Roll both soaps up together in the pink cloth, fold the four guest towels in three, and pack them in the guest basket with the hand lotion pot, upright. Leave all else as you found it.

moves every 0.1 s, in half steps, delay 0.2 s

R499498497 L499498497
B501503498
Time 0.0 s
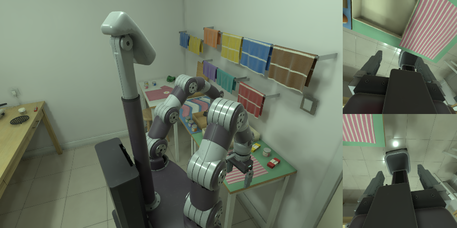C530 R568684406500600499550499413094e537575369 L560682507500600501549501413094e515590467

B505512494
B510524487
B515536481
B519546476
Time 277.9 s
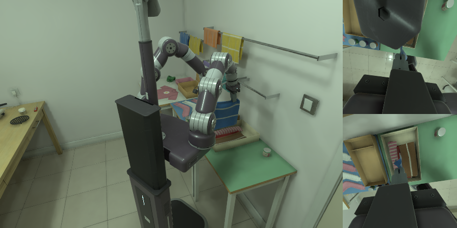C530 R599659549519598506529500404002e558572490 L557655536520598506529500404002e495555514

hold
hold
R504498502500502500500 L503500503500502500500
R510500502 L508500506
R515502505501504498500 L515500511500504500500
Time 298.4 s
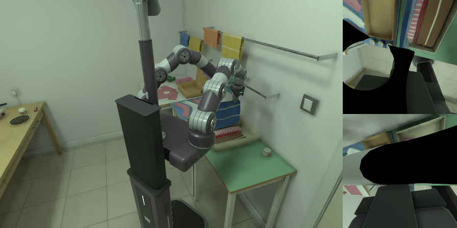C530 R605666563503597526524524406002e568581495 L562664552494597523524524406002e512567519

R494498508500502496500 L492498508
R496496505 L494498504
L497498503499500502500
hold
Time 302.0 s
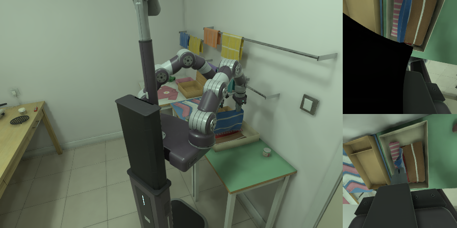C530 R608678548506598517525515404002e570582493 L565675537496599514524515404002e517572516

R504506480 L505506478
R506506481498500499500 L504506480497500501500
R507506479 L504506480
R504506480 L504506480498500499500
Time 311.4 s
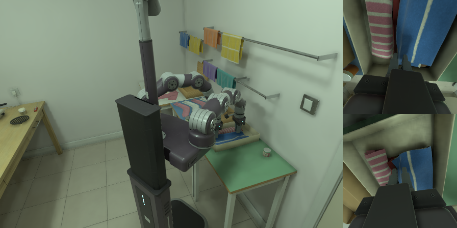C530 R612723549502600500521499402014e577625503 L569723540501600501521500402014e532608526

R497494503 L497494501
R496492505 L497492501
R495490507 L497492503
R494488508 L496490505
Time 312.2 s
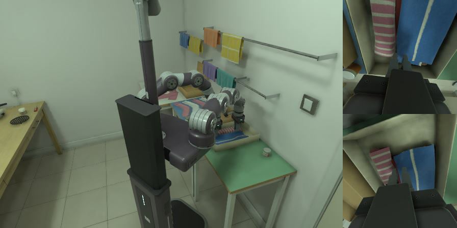C530 R611720552503600500521499402014e575625504 L568720541501600501521500402014e531605527

R497470503502500501506 L497470501500500500504
R496464498 L496462500
R493456495500500500505 L493456501500500500505
R491446490 L488448501
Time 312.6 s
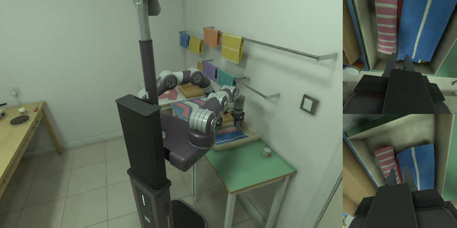C530 R610716553502600501521500402025e575622504 L568716542501600500521500402025e530602527

R489444486 L487446501
R492464488 L489464500
R496486494
hold
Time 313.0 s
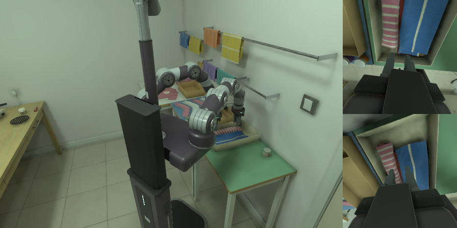C530 R609705551503600501521500402030e574609503 L566705542502600501521500402030e526592526

hold
hold
R496496498
hold
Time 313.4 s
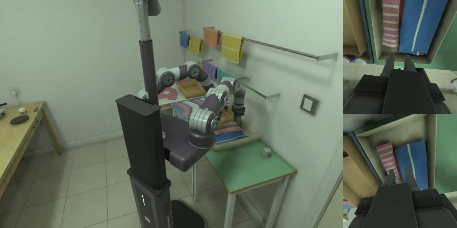C530 R609705551502600500521500402030e574609503 L566705542501600500521500402030e526592527

R496496500
L498498499
R496498498
hold
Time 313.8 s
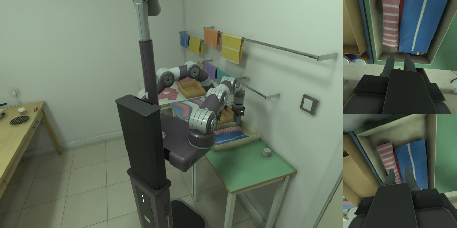C530 R609705551502600500521500402030e574609503 L566705542501600500521500402030e526592526

hold
B500502499
B500508495
B499516490
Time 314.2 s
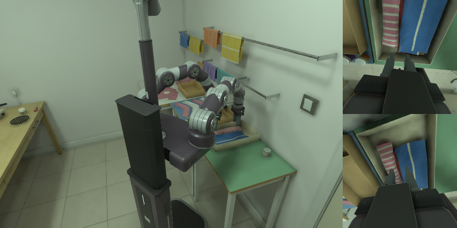C530 R609705551502600500521500402030e574609503 L566705542501600500521500402030e526592527

B499525485
B499533480
B498541475
B498548471
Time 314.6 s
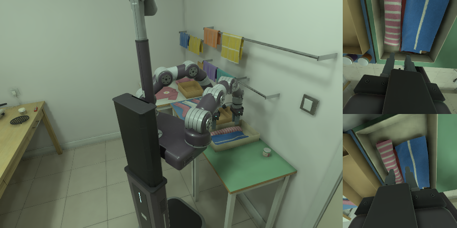C530 R606705552502600500518500402030e570609505 L563705544501600501518500402030e523592529

B499554468
B499559464
B498564461
B498568459
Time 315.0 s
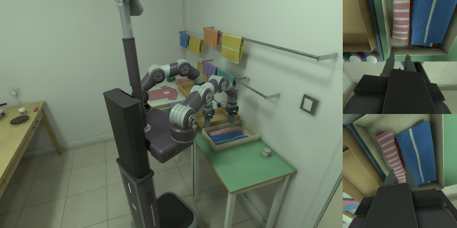C530 R598705555502600500509500400030e559609511 L554705551501600500509500400030e514592539

B499570458
B499571457
B499572456
B499571457
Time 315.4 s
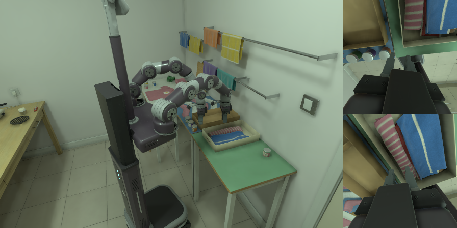C530 R586705561502600500495500400030e540609524 L543705564501600500495500400030e500592559

B499569458
B498567460
B498563462
B499557465
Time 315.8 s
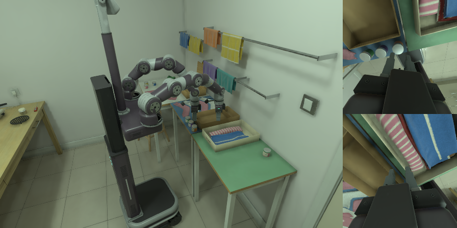C530 R578705567502600500484500401030e530609533 L535705575501600500484500401030e493592572

B499551469
B498545473
B498537477
B499529482
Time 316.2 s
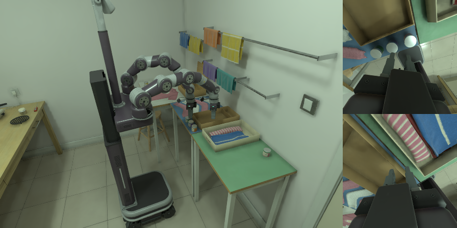C530 R570705575502600499474500404030e517609548 L528705587501600500473500404030e485592591

B499521487
B499513492
hold
hold
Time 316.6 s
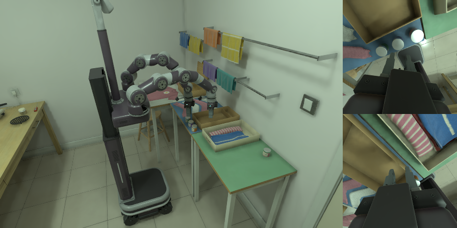C530 R567705577502600499470500405030e513609552 L526705591501600500469500405030e483592596

hold
hold
hold
R495492502502504496500 L498492514500504496500
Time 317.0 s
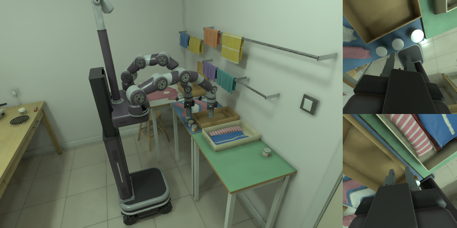C530 R567705577502600499469500405030e513609553 L526705590501600500469500405030e483592597

R493486501503510493503 L501486529500510489503
R490476502507516490500 L501478542499518482500
R489470504510520487500 L503470552501522478503
R489466504511520485500 L505468553504522476500
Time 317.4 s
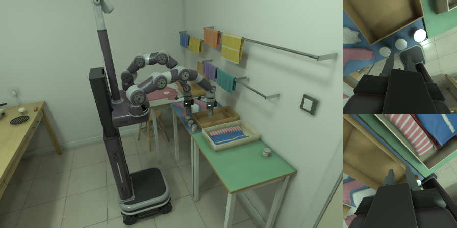C530 R566702577507600502463504407033e511603552 L526703596508600499462502407033e481588600

R490466502512520483503 L506466551505522474500
R494466504514518482500 L509466545507520475500
R494464504514518482500 L510466542509520475503
R495464502514516482500 L513466536510520476500
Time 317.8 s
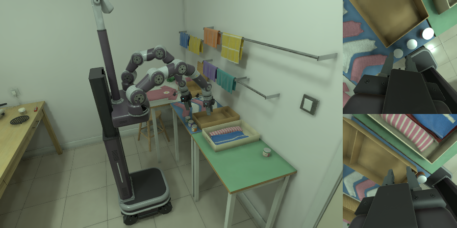C530 R565697578518598508453515413036e508594551 L527697605524597499451512414034e477582606

R497466503516516483503 L513466534510518476500
R497466503516514483500 L518464530511518474500
R497464503516514483500 L517466525513518475504
R497464503516512483500 L517466521515518476500
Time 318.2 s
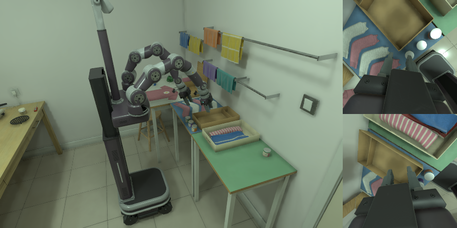C530 R564689579534593517445534423039e502583548 L531689613543590501441529424037e471576611

R499466502517512481504 L517466516515518476500
R499466502517512481500 L517466512515518476500
R498466504519512482500 L518466510517518477503
R500464504520510480500 L519464511517516477500
